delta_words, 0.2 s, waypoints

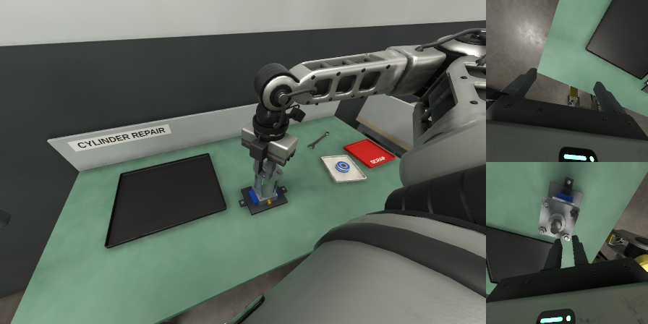R 54 311 276, 0 100 0, 77 0 -64, 20. L -409 224 77, 0 100 0, 84 0 54, 110. Base. Head -33 45. Camera 477, 0 71 71, 100 0 0

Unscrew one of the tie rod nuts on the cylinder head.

R down 6 B500500500 E501500
